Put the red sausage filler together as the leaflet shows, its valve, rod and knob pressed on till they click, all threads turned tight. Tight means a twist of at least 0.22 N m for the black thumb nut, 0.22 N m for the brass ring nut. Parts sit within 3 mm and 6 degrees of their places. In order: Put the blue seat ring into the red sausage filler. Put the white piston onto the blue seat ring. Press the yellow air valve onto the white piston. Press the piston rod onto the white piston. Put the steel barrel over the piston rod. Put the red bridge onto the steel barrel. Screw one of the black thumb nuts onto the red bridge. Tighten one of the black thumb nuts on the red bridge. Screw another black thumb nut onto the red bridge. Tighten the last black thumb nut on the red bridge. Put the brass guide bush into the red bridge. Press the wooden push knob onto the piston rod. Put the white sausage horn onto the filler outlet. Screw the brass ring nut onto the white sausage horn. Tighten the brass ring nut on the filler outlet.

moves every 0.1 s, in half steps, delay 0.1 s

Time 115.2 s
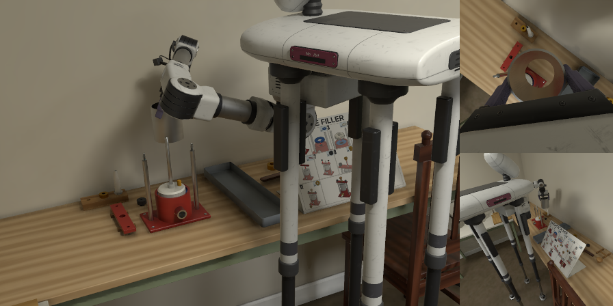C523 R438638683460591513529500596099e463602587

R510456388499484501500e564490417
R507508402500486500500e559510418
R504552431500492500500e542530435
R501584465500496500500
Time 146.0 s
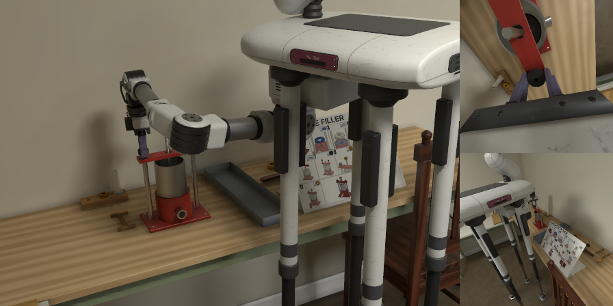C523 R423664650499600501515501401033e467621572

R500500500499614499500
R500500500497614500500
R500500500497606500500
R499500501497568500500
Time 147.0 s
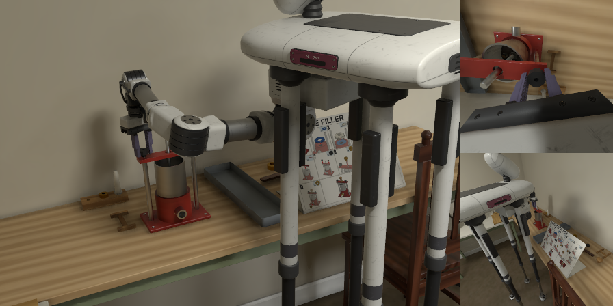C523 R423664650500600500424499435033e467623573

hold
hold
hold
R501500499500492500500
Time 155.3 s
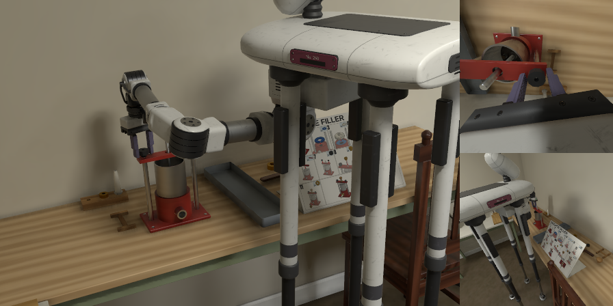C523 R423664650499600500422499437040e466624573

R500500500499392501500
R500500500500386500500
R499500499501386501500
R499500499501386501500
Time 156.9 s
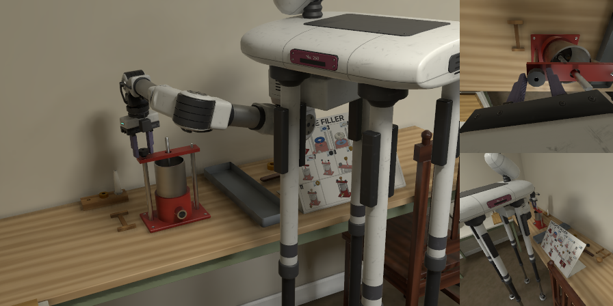C523 R422664650499600500580501560040e471607574

R500498500499386501500
R500502500500386500500e501500499
R500500500500386500500e499506499
R501500499500386500500
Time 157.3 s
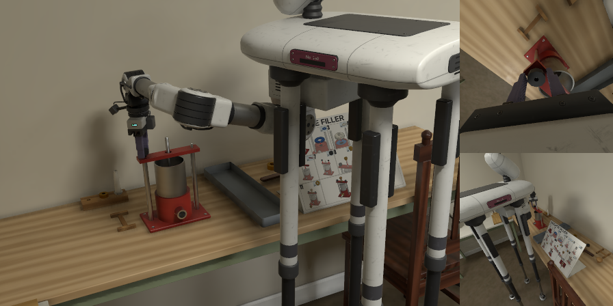C523 R422664650499600500501500600040e471605574

R500500500499388501500e499502499
R500500500499386501500e499506499
R500500500500386500500
R500500500500386500500e500504497
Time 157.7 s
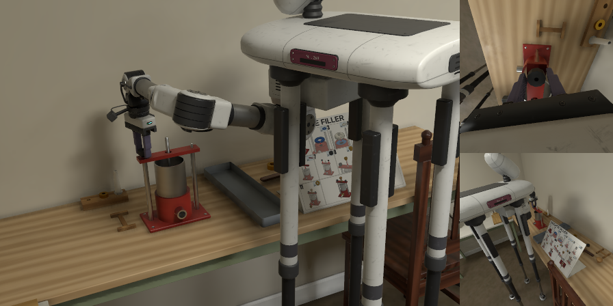C523 R423665650499600499428500570040e471607574

R500498500500386500500e499504499
R500502500500394500500
R499500499499432501500
R500500500499472501500
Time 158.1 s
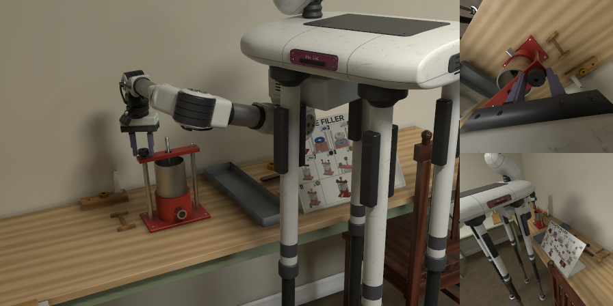C523 R422664650499600500400499501040e471606574

hold
R500500500500500500480
hold
hold
hold
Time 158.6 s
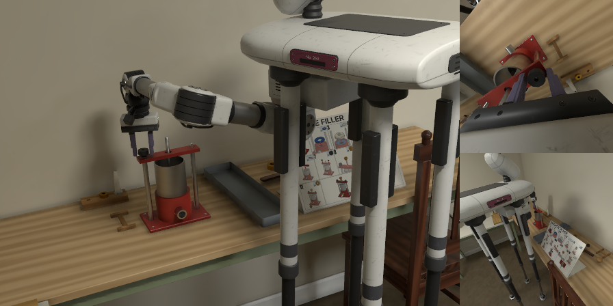C523 R422664650499600499400499496040e472604574

hold
hold
R500500500500508500500
R500500500500546500500
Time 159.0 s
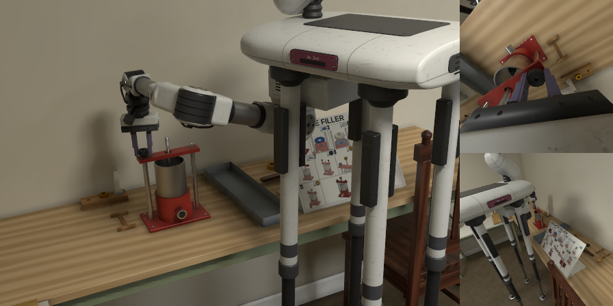C523 R422664650499600499400499496031e472604574

R500500500501586499500
R500500500501608499500
R500500500500614500500e489538494
R500500500500614500500
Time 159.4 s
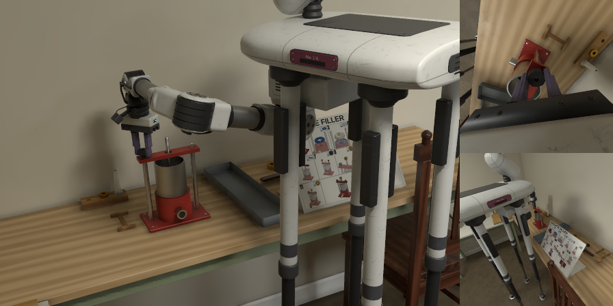C523 R422664650499600500410499545031e471608573

R501500501501614499500
R501500501499614499500
R501500501499614499500
R500500500499614499500
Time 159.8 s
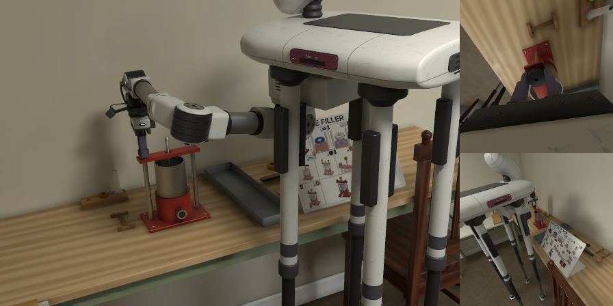C523 R422664650498600500480500598031e469615573

R500500500499614499500
R500500500499614499500
R501500499499614499500
R501500499499614499500
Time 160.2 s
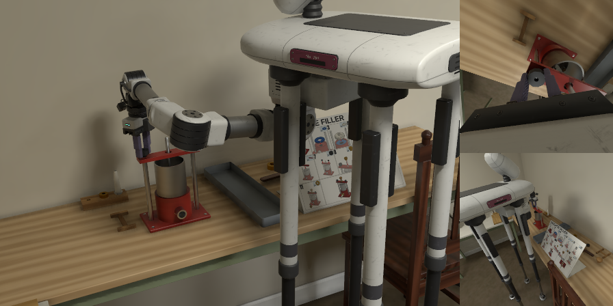C523 R422664650499600500549501587031e468619573

R501500499499614499500e500500500
R501500499499614499500e501492501
R500500500499614499500
R500500500499614499500
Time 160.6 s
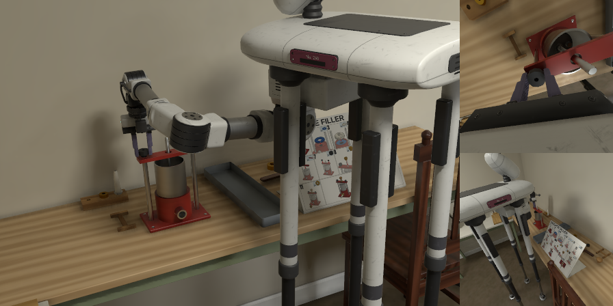C523 R422664651499600500599501515031e467620572

R500500500499614499500e500496500
R500500500499614499500e501484501
R499500499499614499500
R499500499497614500500
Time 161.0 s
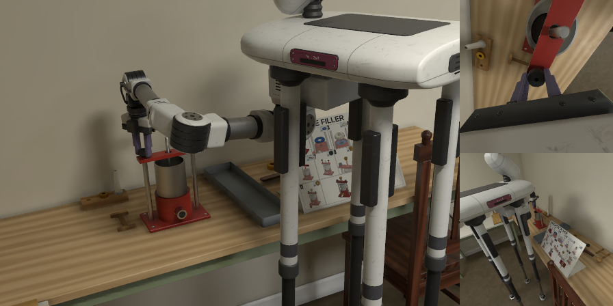C523 R423664650499600501579501439031e467621572

R499500499497614500500e497506503
R499500499497614500500e503486500
R499500499497614500500
R499500499497614500500
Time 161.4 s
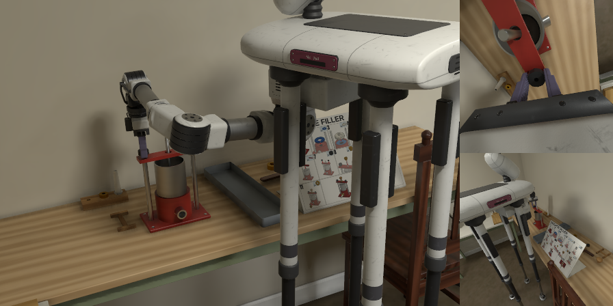C523 R423665650499600501510501401031e467621572

R500500500497614500500
R499500501499614501500
R499500501499606501500
R499500501499568501500
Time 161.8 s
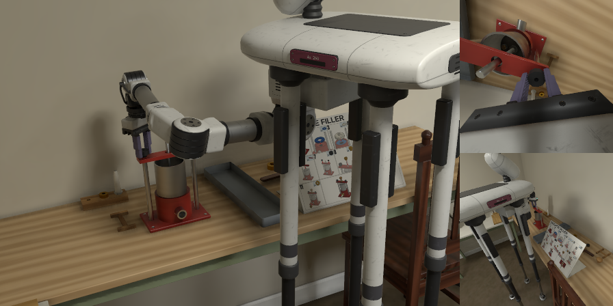C523 R423665650499600500436500424031e467624573

R499500501499528501500
hold
hold
R499500501499500501510
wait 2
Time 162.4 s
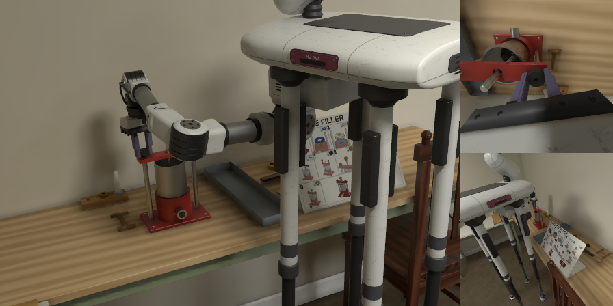C523 R423665650500600500421500439031e466626573

hold
hold
hold
R500500500500492500500
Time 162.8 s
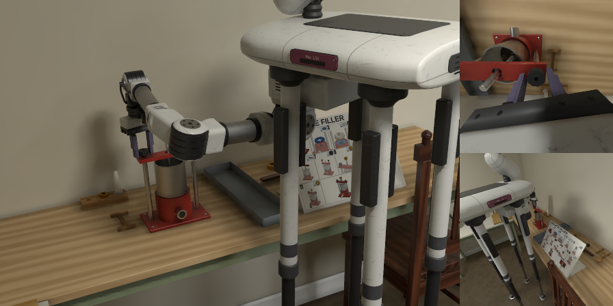C523 R422665650499600500421499439041e466625573

R500500500500454500500
R500500500500414500500
R501500499499390501500
R501500499500386500500
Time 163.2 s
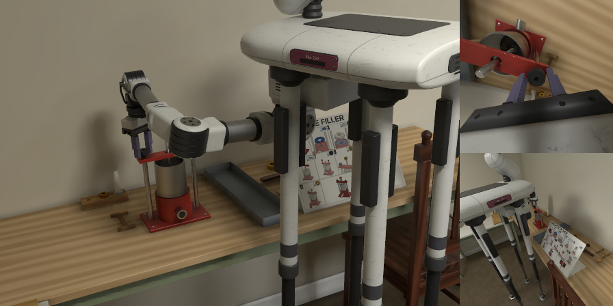C523 R422665650499600500451499413041e466624573

R500500500501386501500
R499500499501386501500
R500500500500386500500e508472497
R500500500500386500500
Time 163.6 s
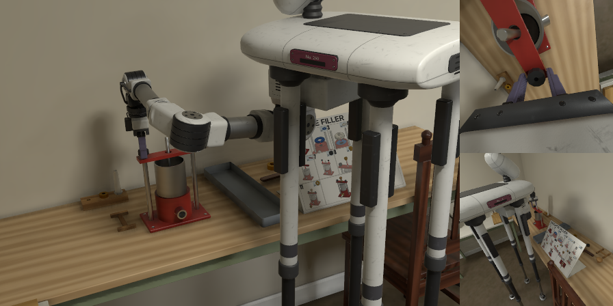C523 R422665650499600500529500404041e468620573

R500500500500386500500
R500500500500386500500
R500500500500388500500
R500500500500388500500
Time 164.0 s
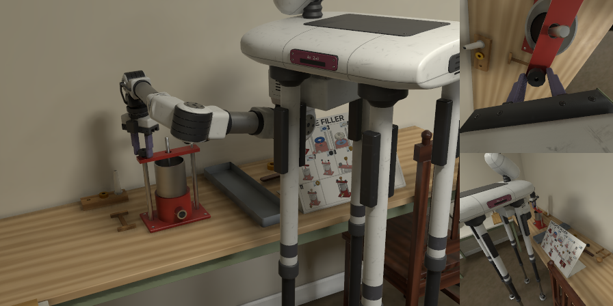C523 R422665650499600500589501455041e469614573

R500500500501386501500
R500500500500386503500
R500498500500386500500
R501500499500386500500e504486501
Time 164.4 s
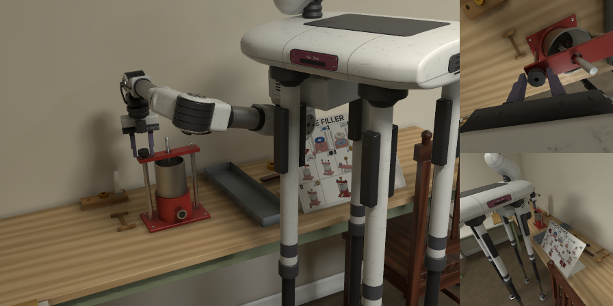C523 R422665650499600499594501533041e471608573

R500500500500386500500e501500499
R500500500500386500500
R500500500500386500500e499504499
R500498500499386501500e499504499
